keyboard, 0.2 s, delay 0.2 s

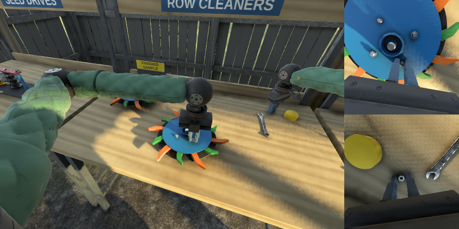R 529 510 660, 0 100 0, -89 0 -45, 21. L 81 456 415, 1 100 0, 98 -1 -18, 12. Base. Camera 522, 0 63 78, 100 0 0

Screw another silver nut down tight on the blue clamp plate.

L> r1 e23 x12
